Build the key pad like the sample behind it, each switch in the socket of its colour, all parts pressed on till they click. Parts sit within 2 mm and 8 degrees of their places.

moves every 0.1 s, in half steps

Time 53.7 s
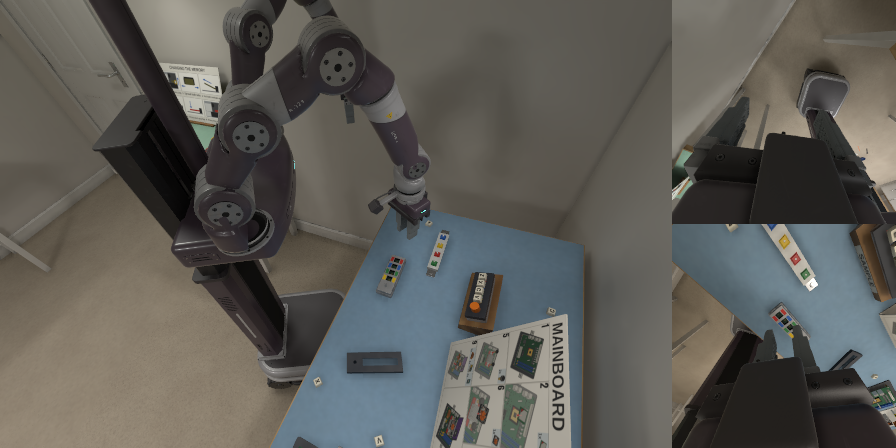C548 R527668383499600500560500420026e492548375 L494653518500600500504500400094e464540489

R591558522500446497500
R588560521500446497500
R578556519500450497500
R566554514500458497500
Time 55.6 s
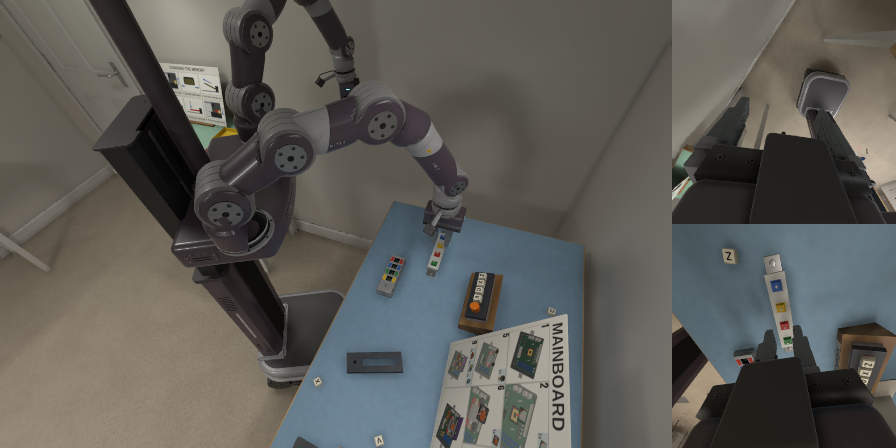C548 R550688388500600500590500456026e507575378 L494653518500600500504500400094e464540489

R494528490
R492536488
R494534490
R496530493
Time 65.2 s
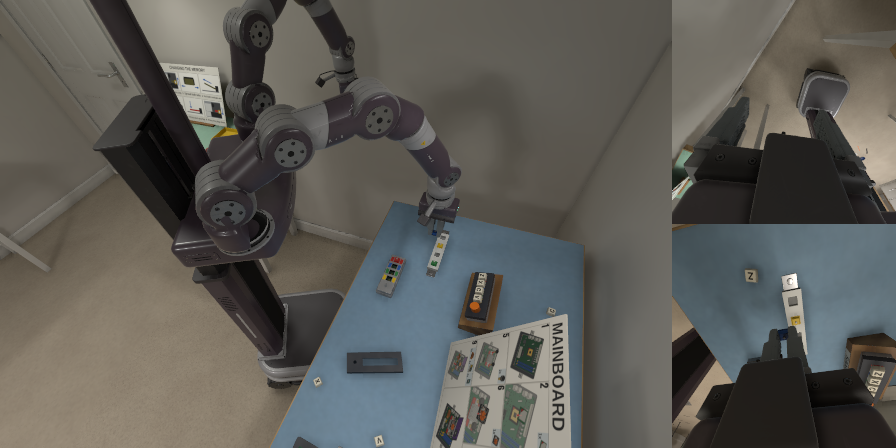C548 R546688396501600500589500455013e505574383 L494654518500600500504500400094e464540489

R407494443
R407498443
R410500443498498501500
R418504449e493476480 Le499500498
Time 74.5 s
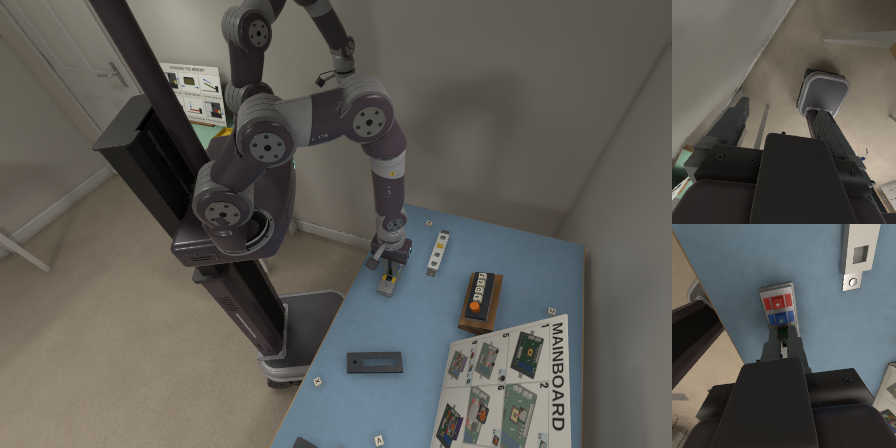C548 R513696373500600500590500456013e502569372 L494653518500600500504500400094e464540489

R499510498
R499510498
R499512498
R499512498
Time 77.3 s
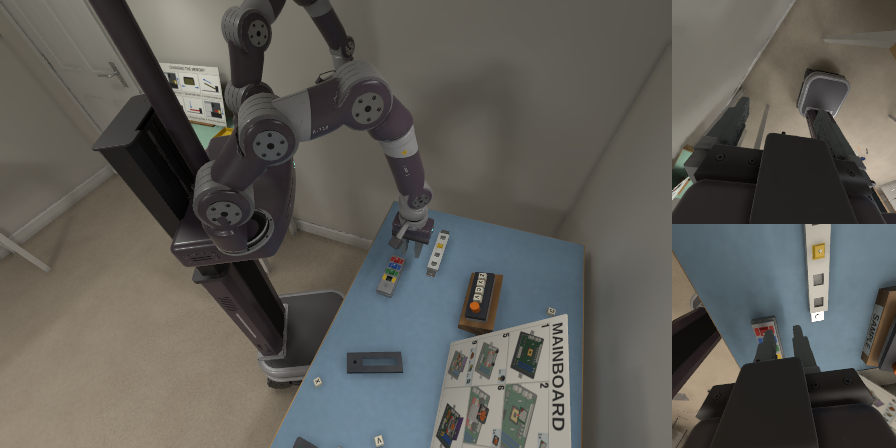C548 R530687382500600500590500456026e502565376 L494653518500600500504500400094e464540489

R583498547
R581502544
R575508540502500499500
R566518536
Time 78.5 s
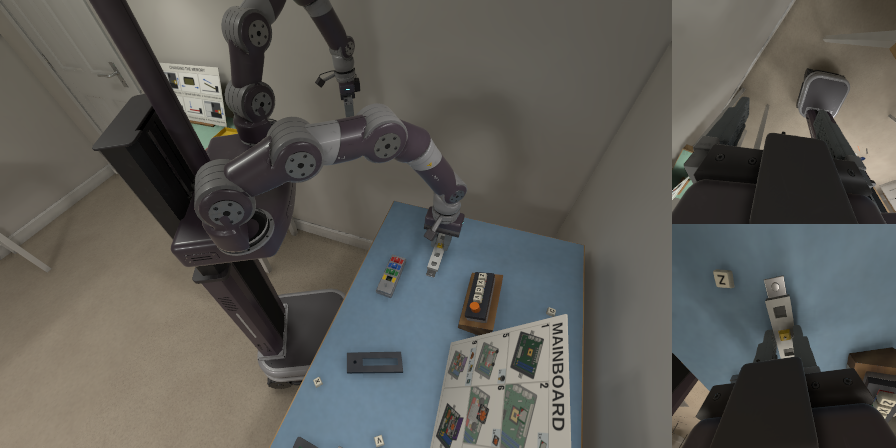C548 R552700394500600500590500455026e509588382 L494653518500600500504500400094e464540489

hold
hold
R499498496
hold
R500500497500502500500
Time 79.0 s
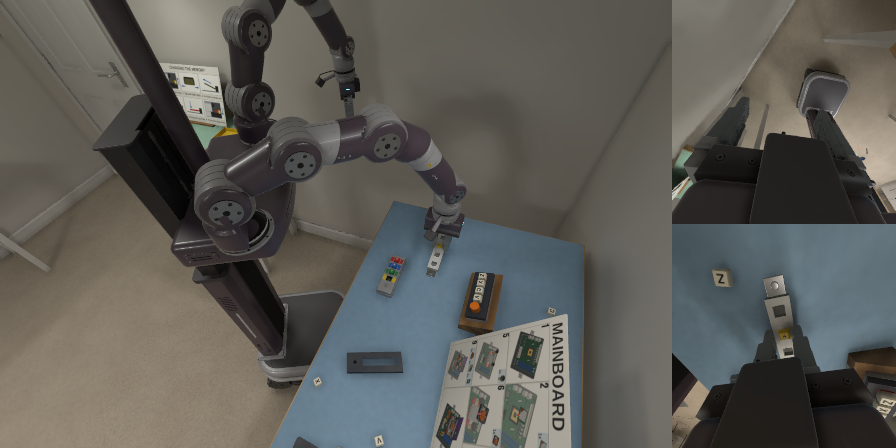C548 R552700394500600500589500455026e509588382 L494653518500600500504500400094e464540489

hold
hold
hold
R497498497502500499474
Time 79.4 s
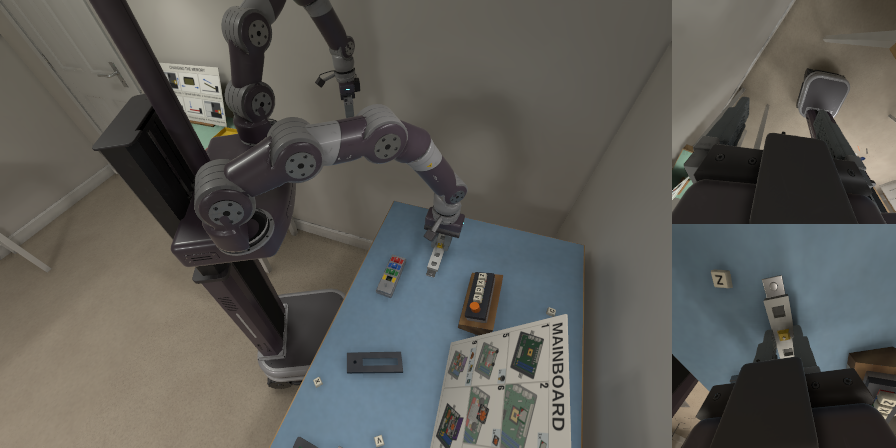C548 R552700394500600500589500455024e509589382 L494653518500600500504500400094e464540489

hold
hold
R499498498
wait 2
R497490497
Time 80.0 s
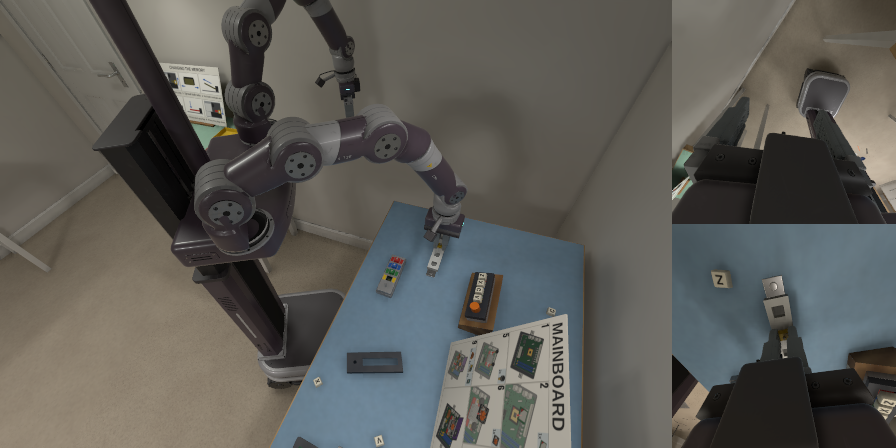C548 R552700394500600500589500455013e509588382 L494653518500600500504500400094e464540489

R497482497
R499472498
R496466498
R484456490
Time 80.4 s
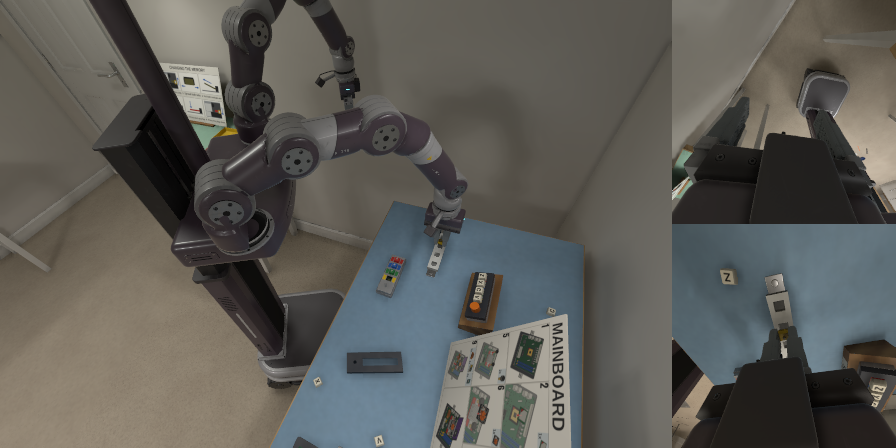C548 R552694393501600500589499455013e508584382 L494653518500600500504500400094e464540489

R470450481
R444460464
R420476448500498503500
R408490440
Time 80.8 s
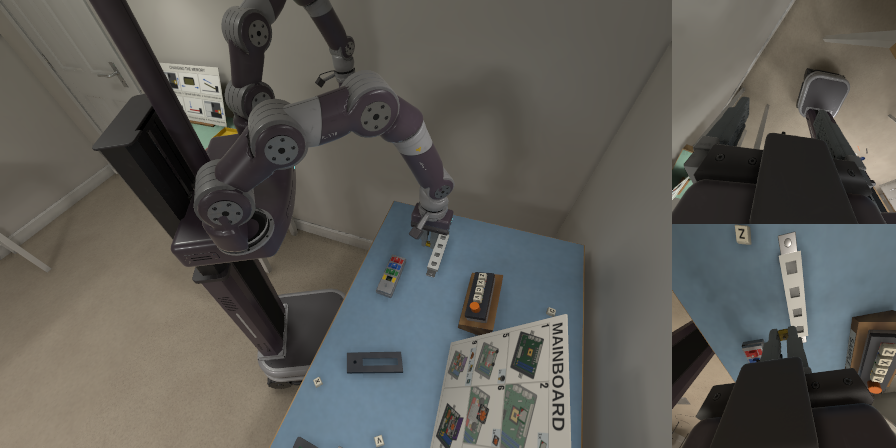C548 R539687386501600501590500455013e505571378 L494653518500600500504500400094e464540489

R406496438
R408498440
R408498440
R417504445
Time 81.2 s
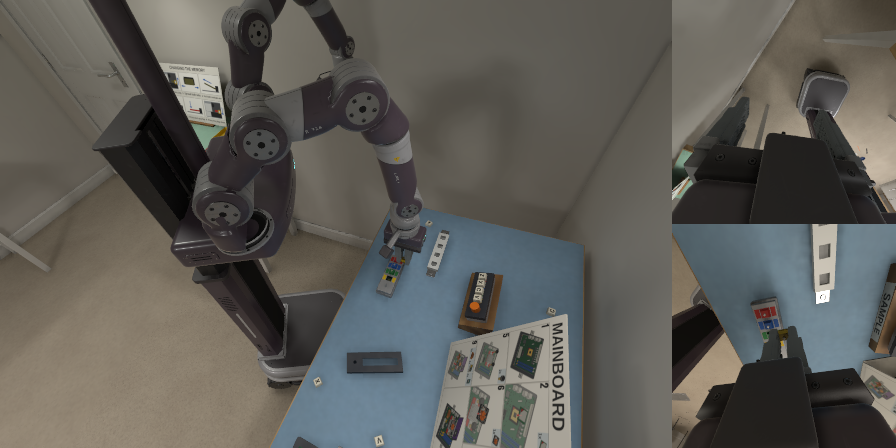C548 R520687374500600501590500456013e500563371 L494653518500600500504500400094e464540489

R429510453
R448520465497498500500
R470526481
R485520492500500500500
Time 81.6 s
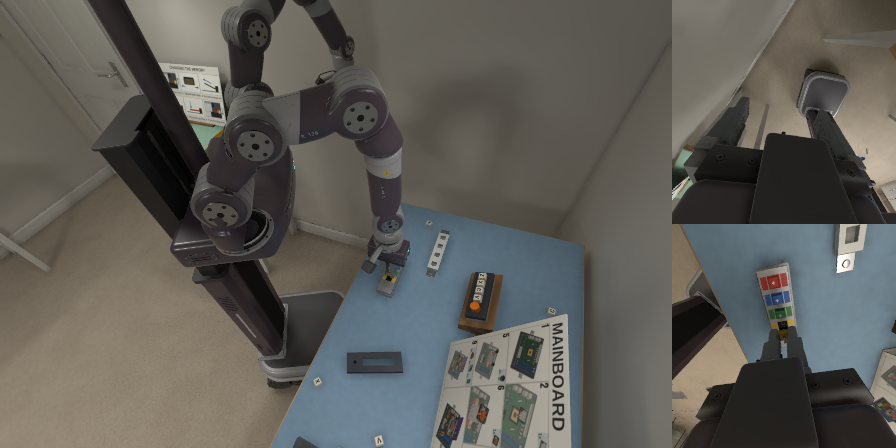C548 R511691368500600500590500456013e500564367 L494653517500600500504500400094e464540489

hold
hold
hold
R499506498
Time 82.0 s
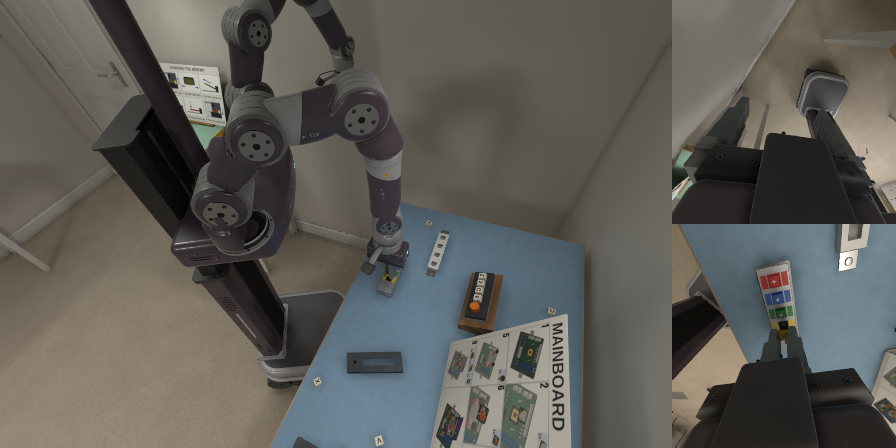C548 R511692368500600500590500456013e500565367 L494653517500600500504500400094e464540489

R498514501
R498516501
R497514500
R499512498
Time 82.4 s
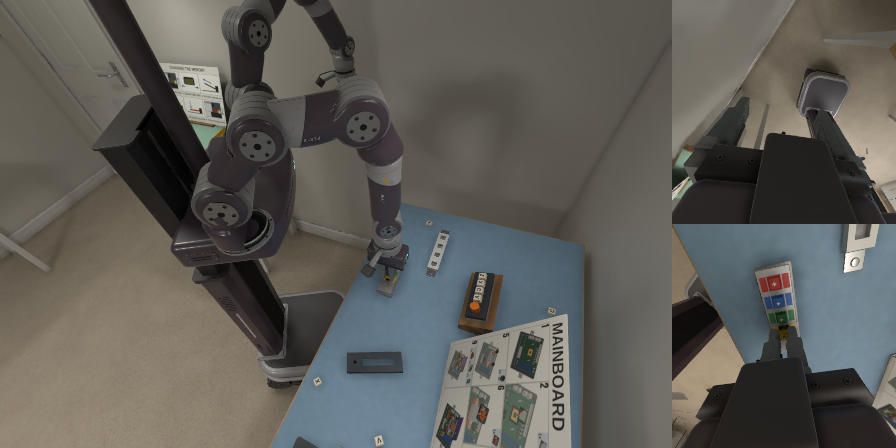C548 R511695368500600500590500456013e500568367 L494653518500600500504500400094e464540489

R499512498
R499512498
R499512498
R499512498
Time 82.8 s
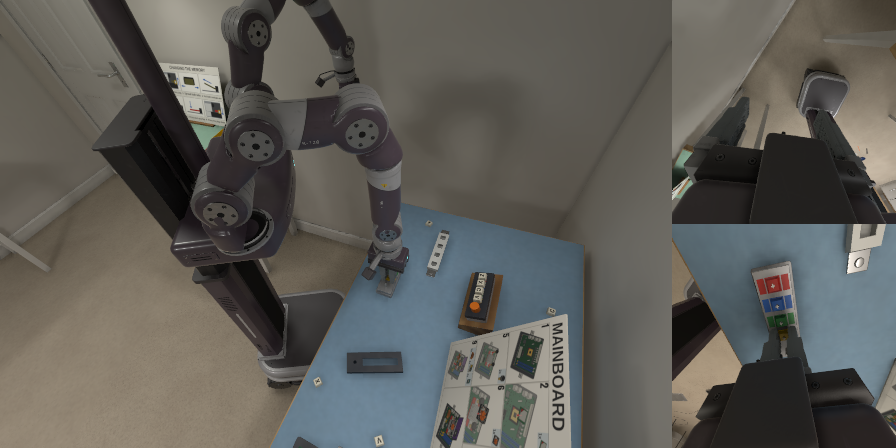C548 R511698368500600500590500456013e500571367 L494653517500600500504500400094e464540489

R499512498
R499516498
R499520498
hold
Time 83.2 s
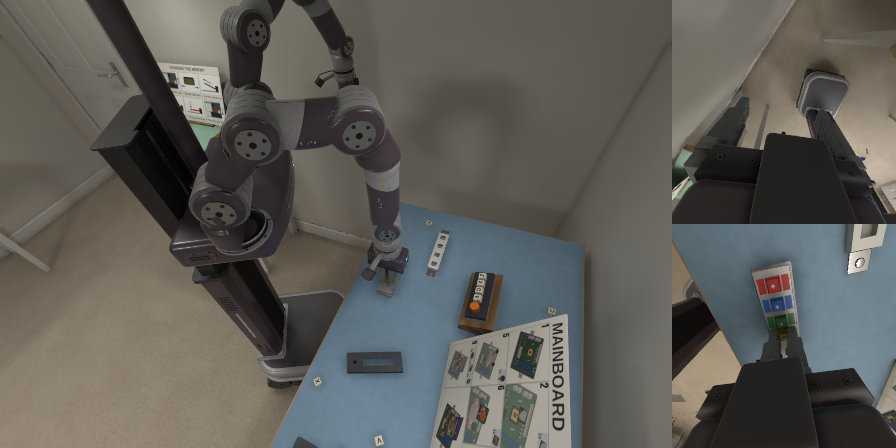C548 R511698368501600500590499456013e500572367 L494653518501600500504500400094e464540489

hold
R499512498
R497504497
R497502497
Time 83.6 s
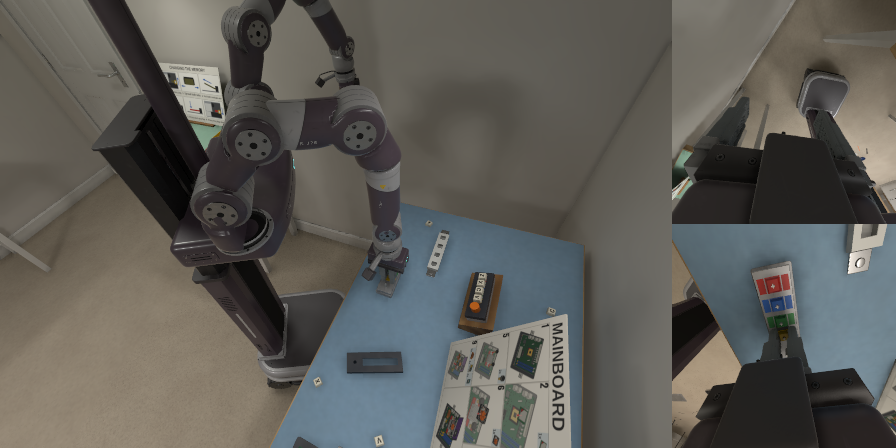C548 R511698368500600500590500456013e499571367 L494654518500600500504500400094e464540489

hold
hold
R499502498500500500513
hold
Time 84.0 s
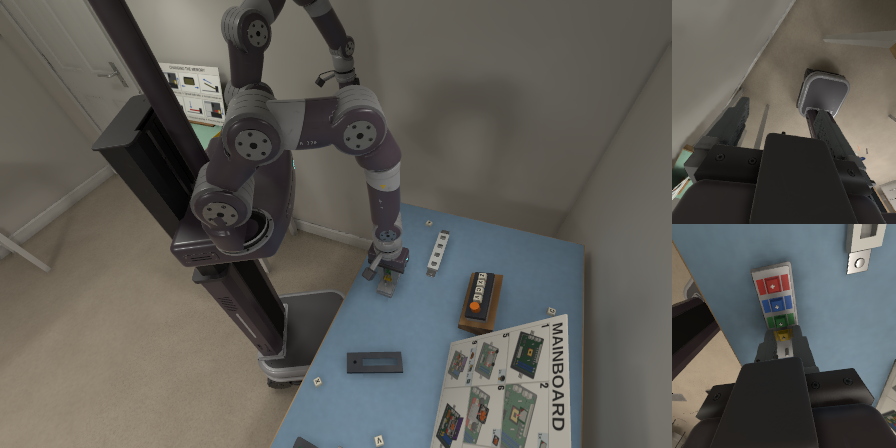C548 R511698368500600500590500456026e499571367 L494653518500600500504500400094e464540489

hold
R499500498
hold
R499490498
R499482498
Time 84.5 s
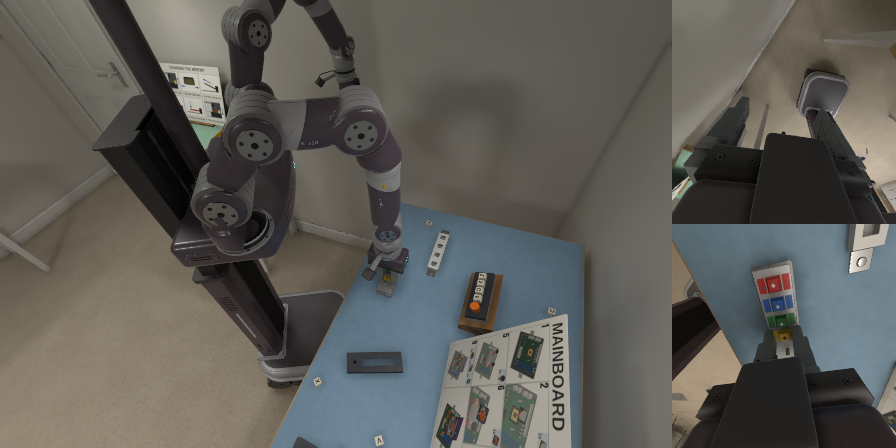C548 R511698368500600500590500456026e499571367 L494653518500600500504500400094e464540489

R499476498e504478502 Le499500498
R497480500e507480502 Le499502498
R499488498
hold
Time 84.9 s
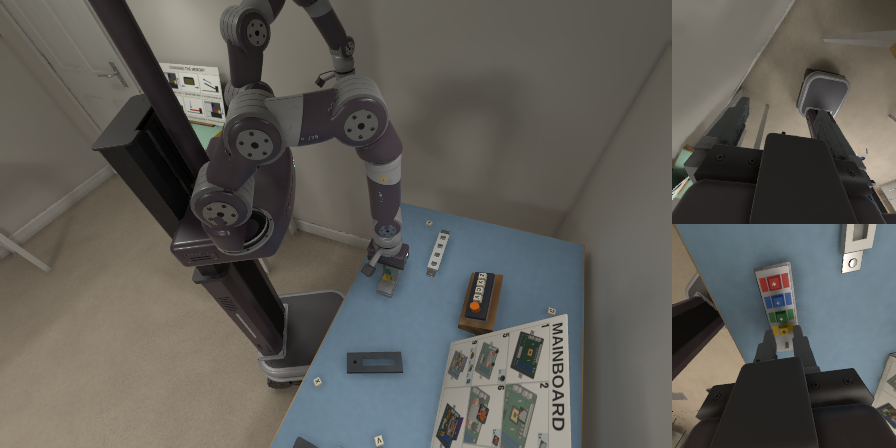C548 R511694368500600500590500456026e500567367 L494653517500600500504500400094e464540488

hold
hold
R497498500500502500474
hold
R497500500500500500500
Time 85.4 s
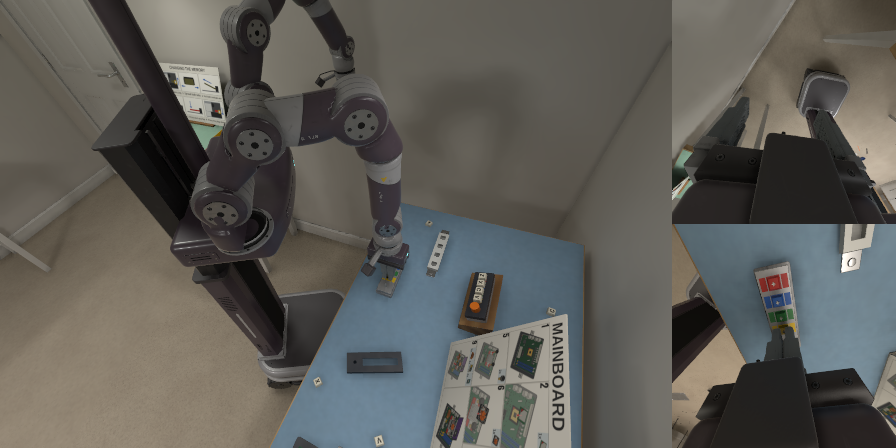C548 R511694368500600500589500455000e500567367 L494653517500600500504500400094e464540488

R499500498
R499502498
R499504498
R499508498
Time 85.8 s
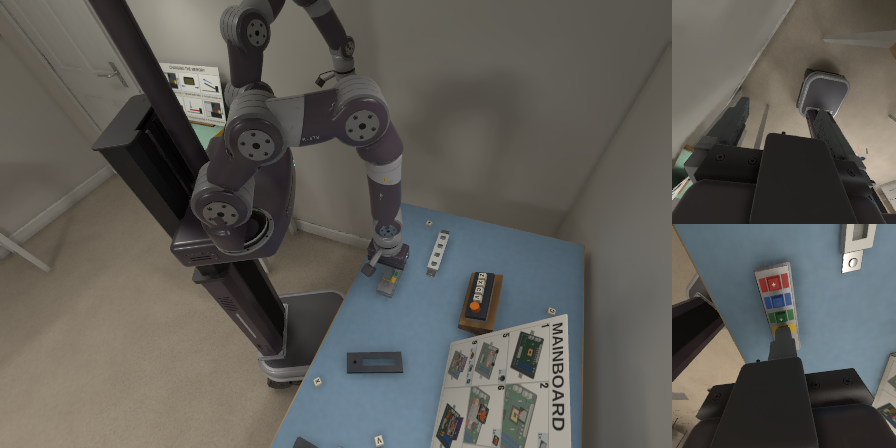C548 R511694368500600500590500456000e500568367 L494653517500600500504500400094e464540488

R497510497
R497512497
R499512498
R499516498
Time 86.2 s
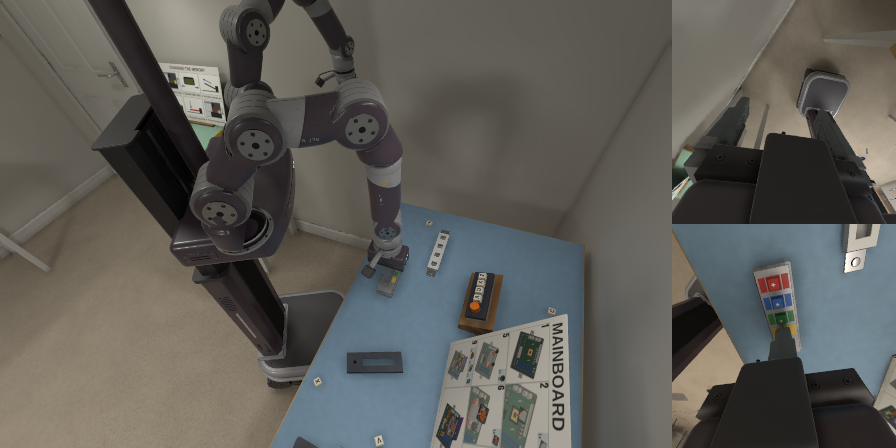C548 R511696368500600500590500456000e500569367 L494653518500600500504500400094e464540489

R499522498
R499524498
hold
R499518498
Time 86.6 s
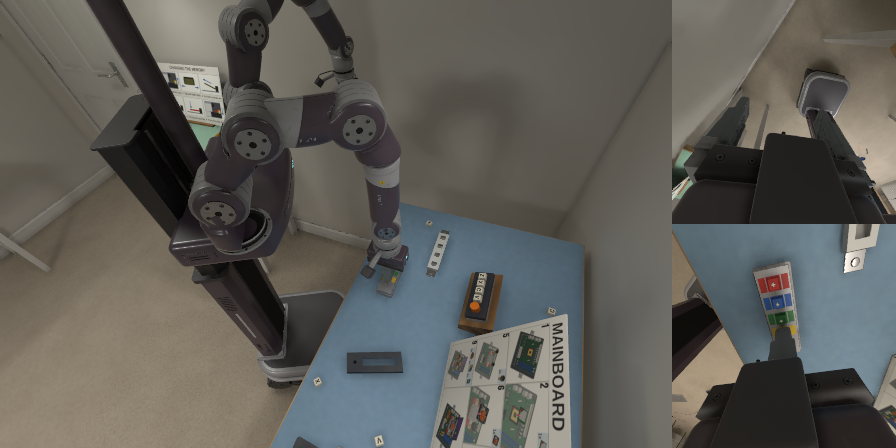C548 R511696368501600500590499456000e500569367 L493653518501600500504500400094e464541489

R499510498
R499496498e493498501
R499482498e486484499
R499468498
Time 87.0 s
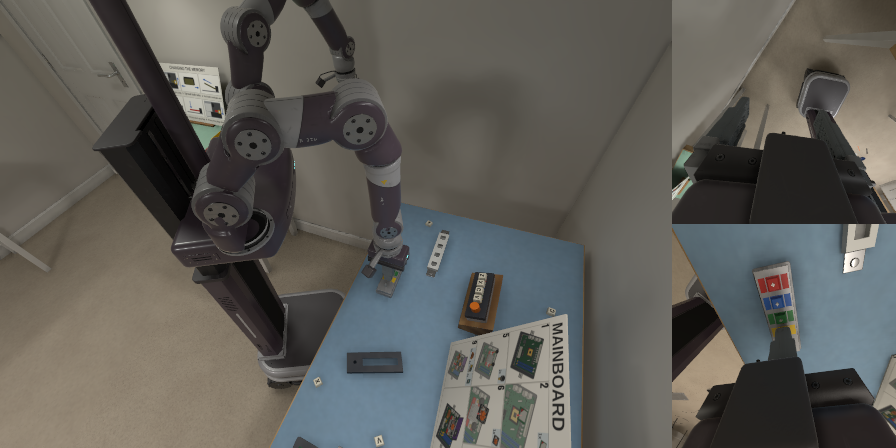C548 R511695368500600500590500456000e499568367 L494654517500600500504500400094e464541488

R497462500
R497472500
hold
R499496498
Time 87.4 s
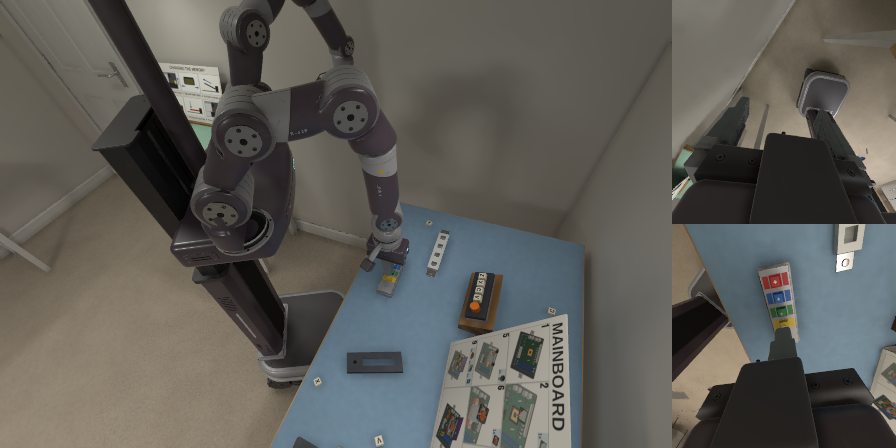C548 R511689369500600500590500456000e497563367 L494653518500600500504500400094e464541488

hold
hold
R492496478500512500540
R487492455500526500540
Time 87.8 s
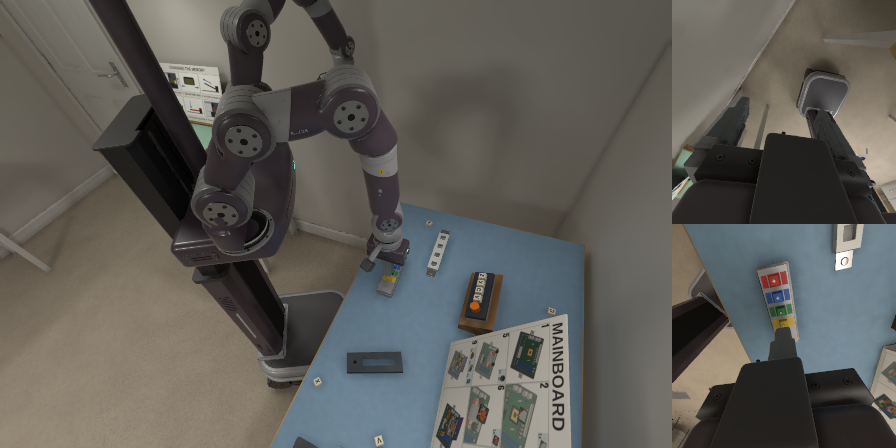C548 R510689367500600500588500453006e496563366 L494653518500600500504500400094e464541488

R483492429500542500540
R479496409500552500527
R474498398500556500500
R474500395500558500500
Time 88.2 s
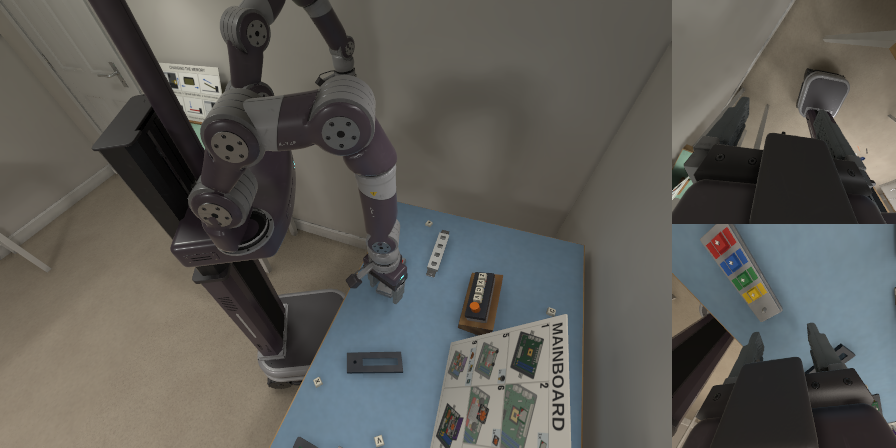C548 R507688350500600500567500426064e495561352 L494653517500600500504500400094e464541488

R473500393500560500500
R473500393500560500500
R472502395499560498500
R471506397497558500500
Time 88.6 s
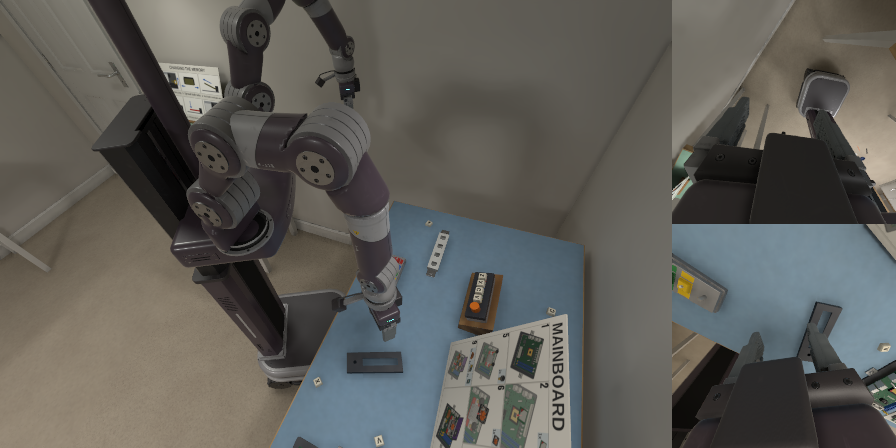C548 R502688329500600501530501405064e489561334 L494653517500600500504500400094e464541488

R475512408498554501500
R478522423498546501500
R486530451500528500500
R493534477499512498500
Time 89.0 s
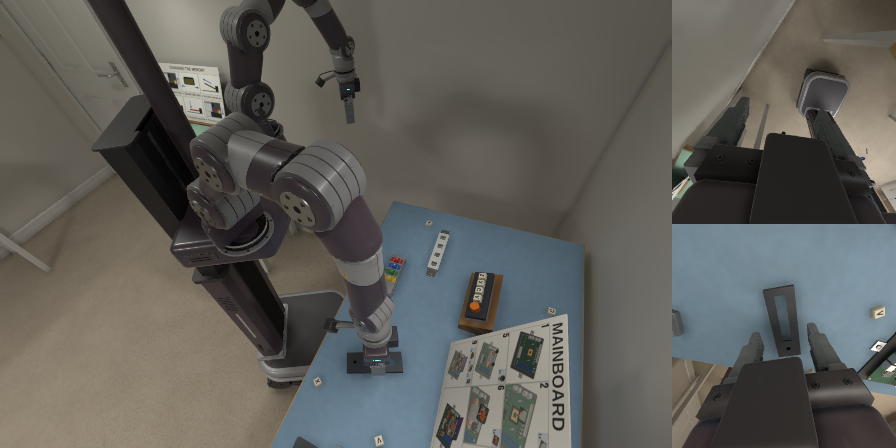C548 R498692314500600501499501400064e487566322 L494653517500600500504500400094e464541488

R496524493
hold
hold
hold
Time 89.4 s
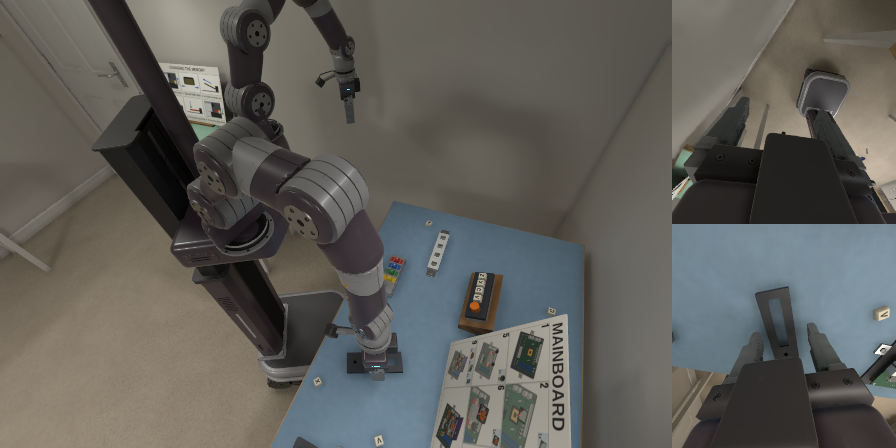C548 R498695313500600500497500400064e487569320 L494653517500600500504500400094e464541488

hold
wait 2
R498498501
hold
R498498501
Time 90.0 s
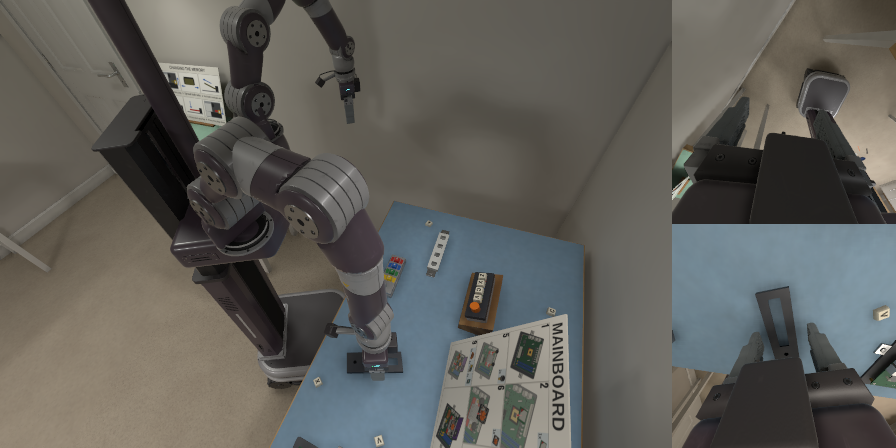C548 R498695313500600500497500400064e487569321 L494653517500600500504500400094e464541488

hold
hold
R497512505
R496524511
R497528508
